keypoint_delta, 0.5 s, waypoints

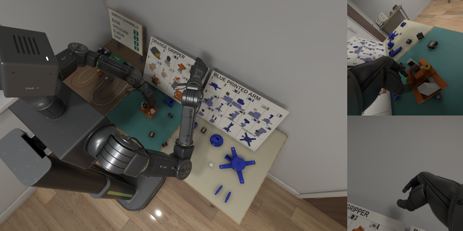R 72 657 581, -6 54 84, 48 -73 50, 11, tips 13 23 104, 13 56 105, 6 36 62, -9 33 56, -18 34 49. L -172 966 546, 0 100 0, -81 0 59, 11, tips 13 -23 104, 13 -56 105, 5 -37 63, -8 -34 56, -18 -33 50. Base. Camera 1049, -3 90 43, 100 4 0

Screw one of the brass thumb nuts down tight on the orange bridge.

R500500500502497502498503498t500500500i500499500m499500500r500501499l500500500 L501507500496499504504499499t500500500i500500500m500500500r500500500l500500500 B500500500
